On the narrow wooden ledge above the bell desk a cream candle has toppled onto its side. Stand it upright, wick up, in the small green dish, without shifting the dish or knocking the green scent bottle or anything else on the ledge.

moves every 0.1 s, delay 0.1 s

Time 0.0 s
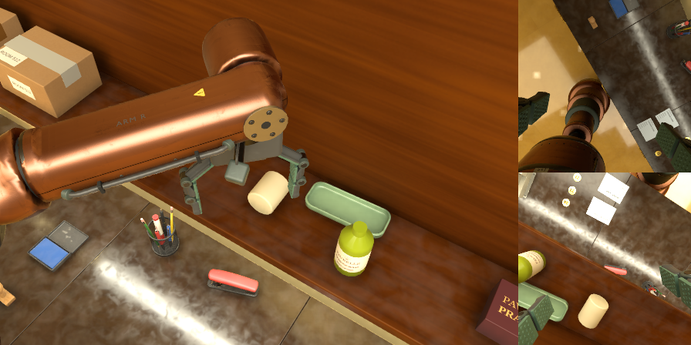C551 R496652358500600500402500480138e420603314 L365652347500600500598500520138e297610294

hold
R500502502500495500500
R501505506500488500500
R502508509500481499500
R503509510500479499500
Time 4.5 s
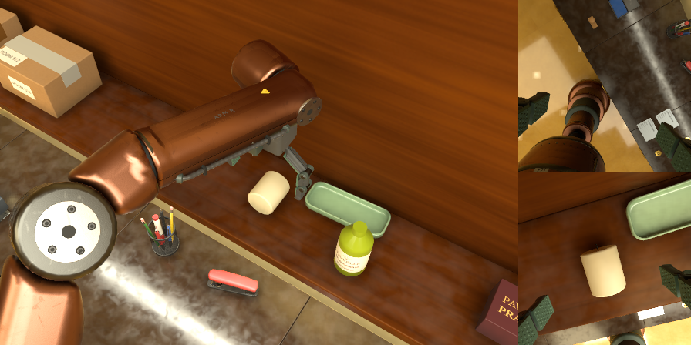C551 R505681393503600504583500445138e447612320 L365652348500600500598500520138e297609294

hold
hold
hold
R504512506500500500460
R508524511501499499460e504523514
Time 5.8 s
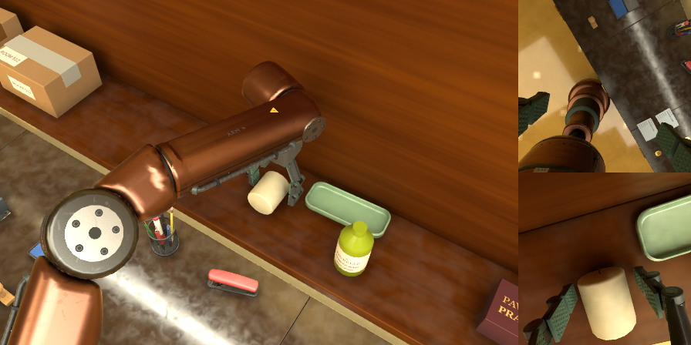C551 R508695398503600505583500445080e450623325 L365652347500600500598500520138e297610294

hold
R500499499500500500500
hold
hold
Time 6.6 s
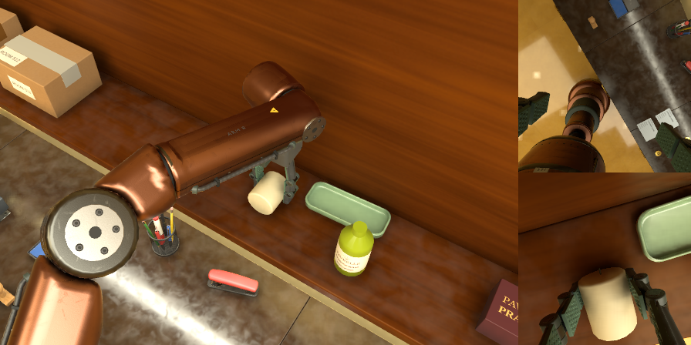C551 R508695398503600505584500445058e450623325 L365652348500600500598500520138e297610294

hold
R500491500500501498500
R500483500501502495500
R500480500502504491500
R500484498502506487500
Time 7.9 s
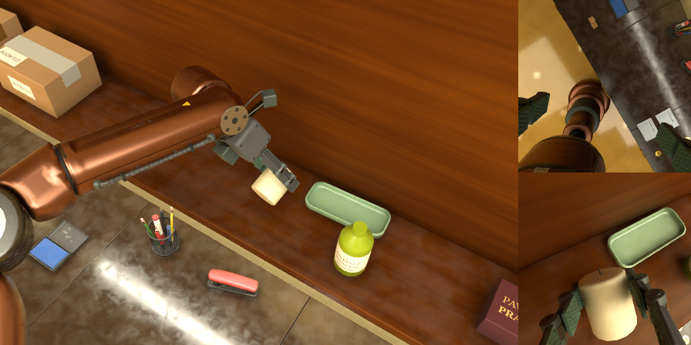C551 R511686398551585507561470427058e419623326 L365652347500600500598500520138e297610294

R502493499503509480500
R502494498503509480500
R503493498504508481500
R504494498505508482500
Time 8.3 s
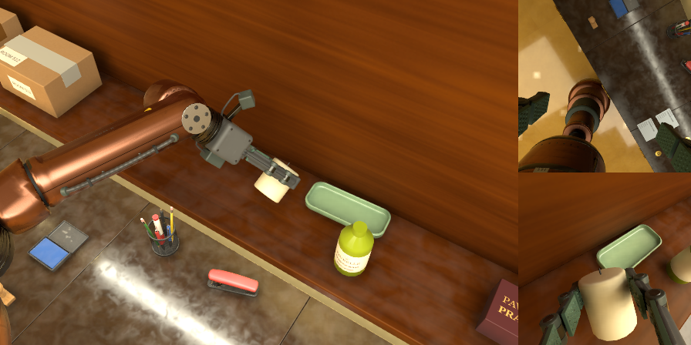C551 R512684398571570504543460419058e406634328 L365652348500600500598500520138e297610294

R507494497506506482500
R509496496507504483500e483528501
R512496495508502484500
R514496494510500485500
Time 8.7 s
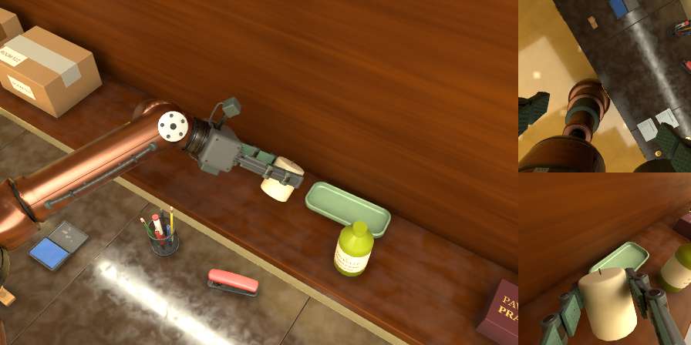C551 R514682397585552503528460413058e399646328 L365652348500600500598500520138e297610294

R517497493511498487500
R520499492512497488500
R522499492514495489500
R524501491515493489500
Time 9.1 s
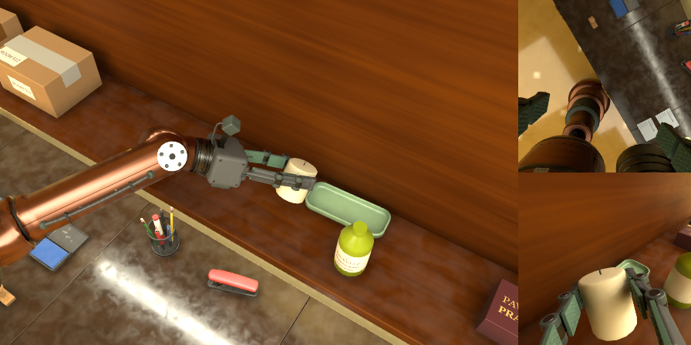C551 R521681395592537512524469408058e394653327 L365652347500600500598500520138e297610294

R527500490516491489500
R529500488516490489500
R530499488516490490500
R528501489516489491500
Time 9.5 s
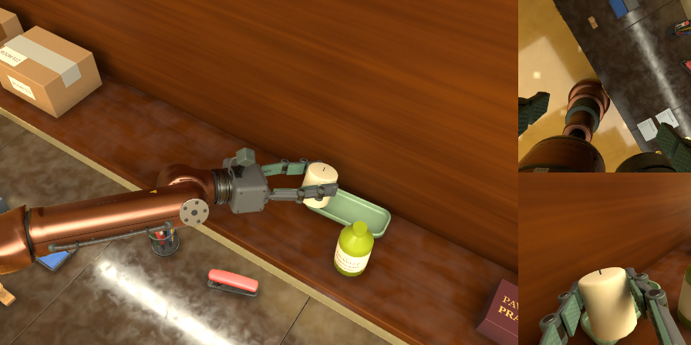C551 R531682392594520528531484406058e394649327 L365652348500600500598500520138e297610294

R525502492515489492500
R522504495514490493500
R518504499510493494500
R513505502506496496500
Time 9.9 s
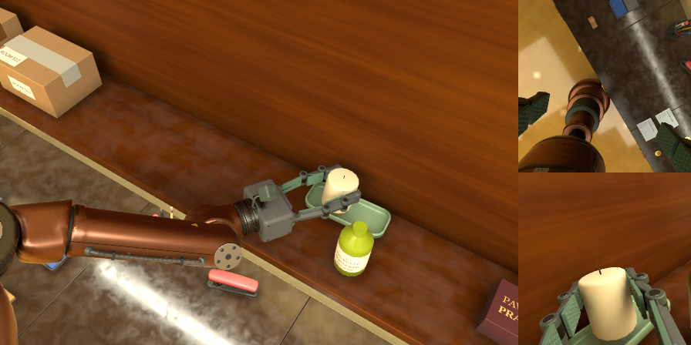C551 R541683389591504542542498409058e410634328 L365652347500600500598500520138e297610294

R507503502503498498500e507511505
hold
R500499499
hold
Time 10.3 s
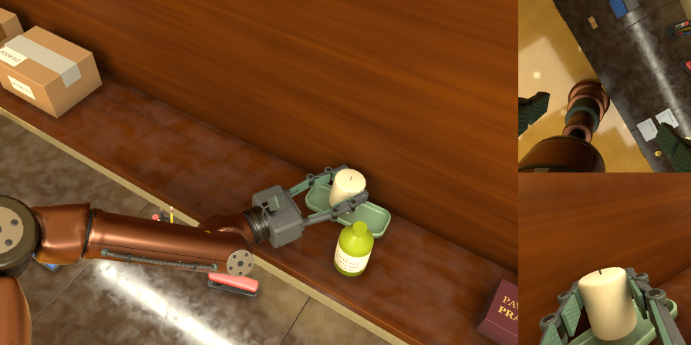C551 R543685390590500545545500410058e414637331 L365652348500600500598500520138e297610294

hold
hold
R499501499
R498503499500500499500e495510502
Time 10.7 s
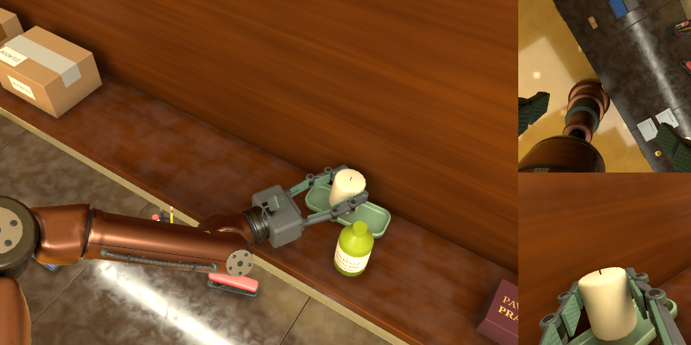C551 R543685390590501544544500410058e414637331 L365652348500600500598500520138e297610294

R498504499e493516503
R499505499e493517503
R500504499e496511502
R499505500
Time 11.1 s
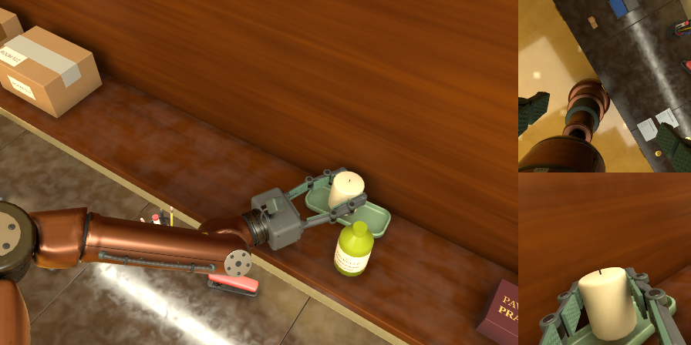C551 R543686390590500544544500410058e412641331 L365652347500600500598500520138e297610294

R499505499
R500505499
R500504499
R500504500
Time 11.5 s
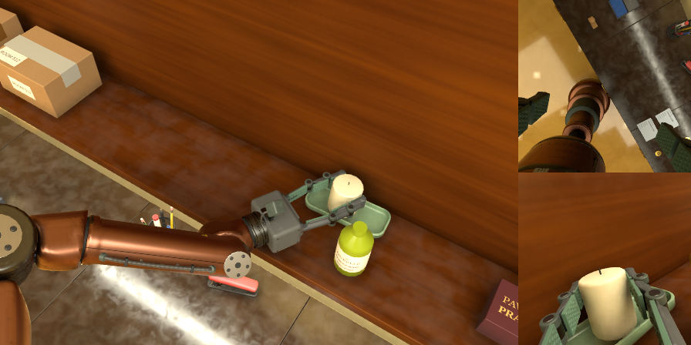C551 R543689390590500544544500410058e411644332 L365652347500600500598500520138e297609294

hold
hold
hold
R499501499500500500518
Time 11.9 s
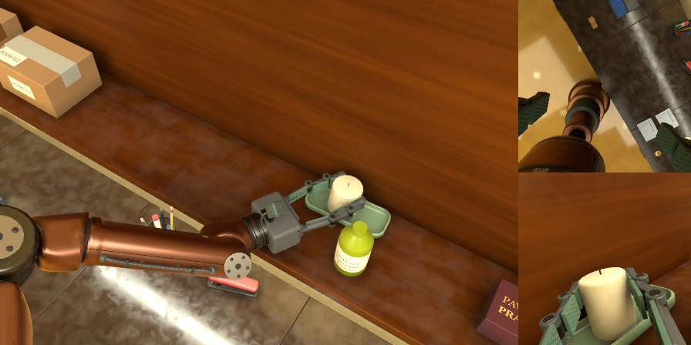C551 R543689390590499544544500410058e411645332 L365652347500600500598500520138e297609294

hold
hold
hold
hold
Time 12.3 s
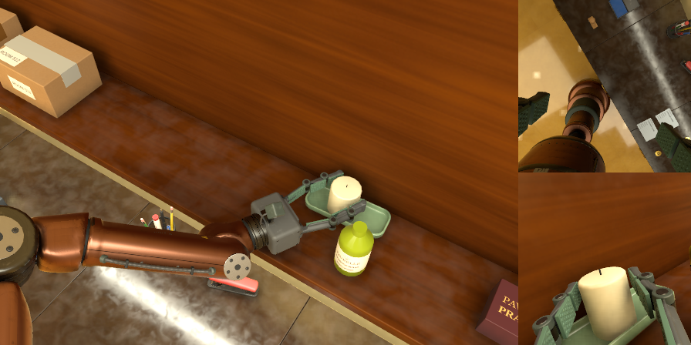C551 R543690390590499544544499410073e411645332 L365652347500600500598500520138e297609294

hold
R494498497500500500506
R483495492
R472491486500500500505
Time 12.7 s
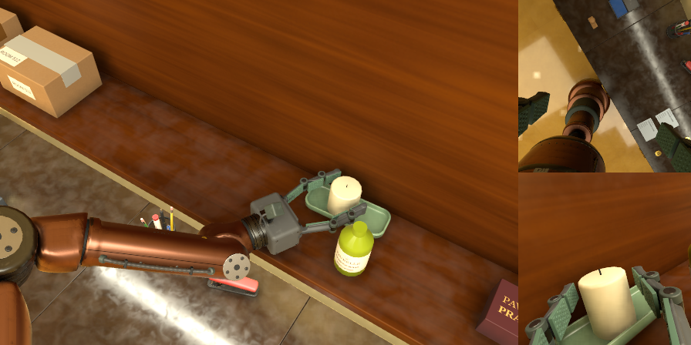C551 R542690389590499544544500410082e411645332 L365652347500600500598500520138e297609294

R464489483
R461489481500500500500e458496484
R460491480e455501482
R460491480
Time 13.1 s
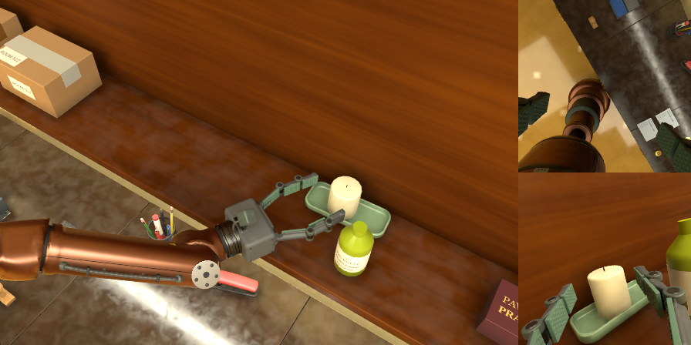C551 R529686383589500545545499411085e399642328 L365652347500600500598500520138e297610294

R459491480
R466494483
R479496489
hold
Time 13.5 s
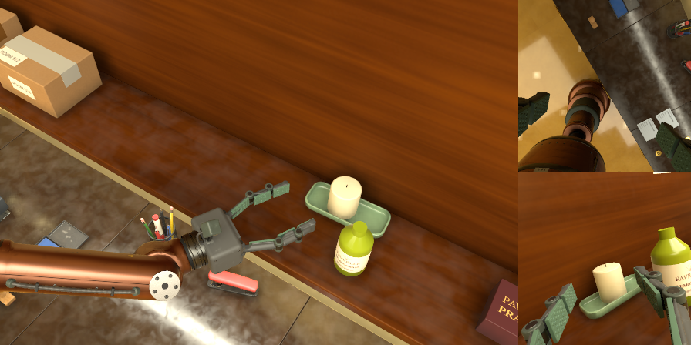C551 R515683376589500545545499411085e383642319 L365652347500600500598500520138e297610294

hold
hold
hold
hold
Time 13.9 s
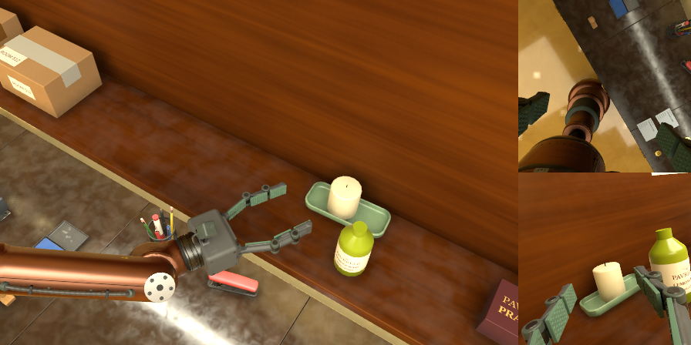C551 R515684376590500545545499410085e381642318 L365652348500600500598500520138e297610294

hold
hold
R499500500
hold
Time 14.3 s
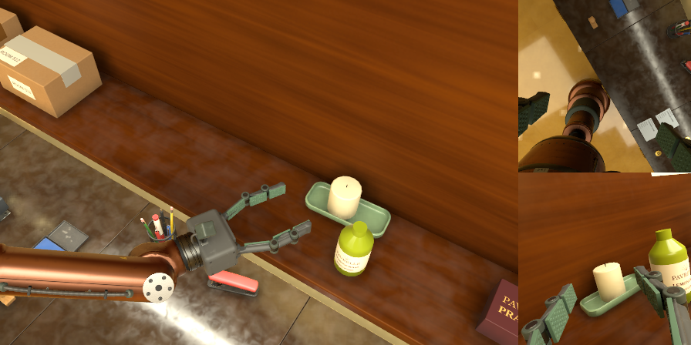C551 R515683376590500545545499410085e381642318 L365652347500600500598500520138e297610294

hold
hold
hold
hold
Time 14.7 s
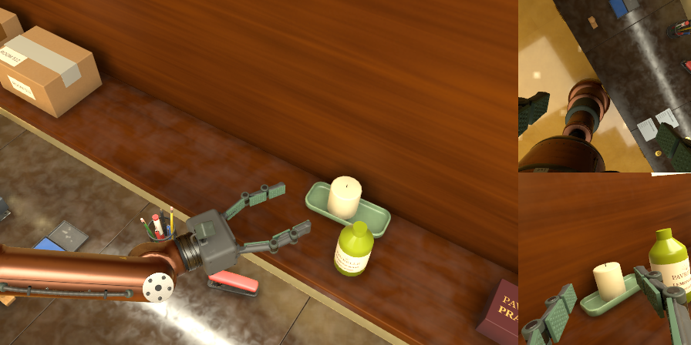C551 R514683376590500545545499410085e381642318 L365652347500600500598500520138e297610294

hold
hold
hold
hold
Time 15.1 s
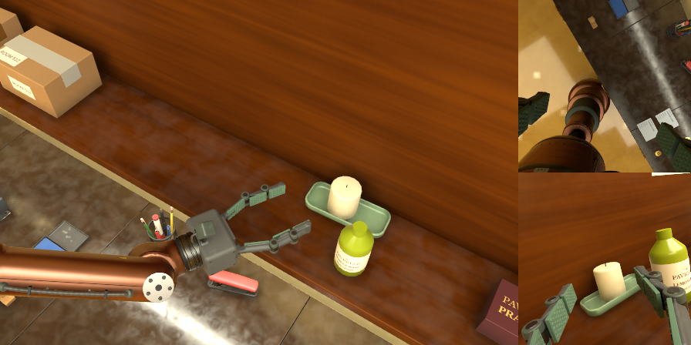C551 R515683376590500545545499410085e381642318 L365652347500600500598500520138e297610294

hold
hold
hold
hold
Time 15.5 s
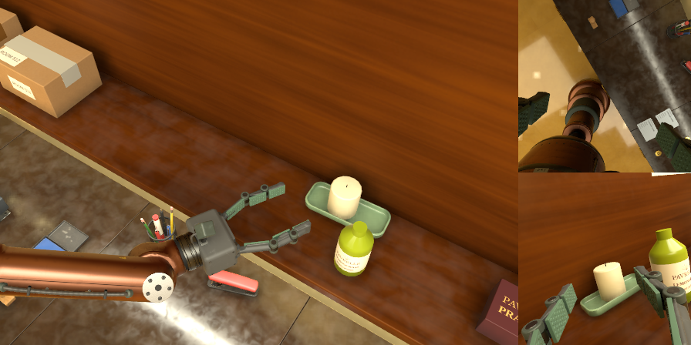C551 R514683376590500545545499410085e381642318 L365652347500600500598500520138e297610294

hold
hold
hold
hold
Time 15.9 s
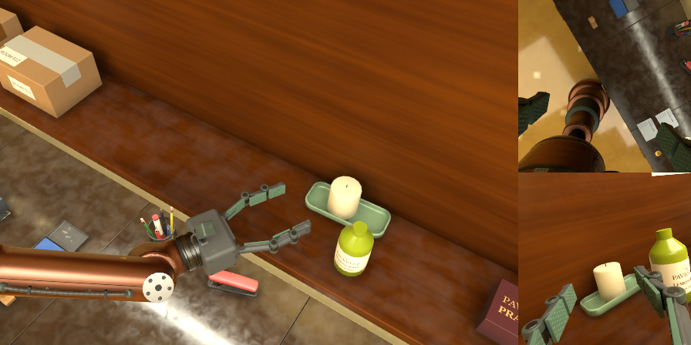C551 R514683376590500545545499410085e381642318 L365652347500600500598500520138e297610294

done
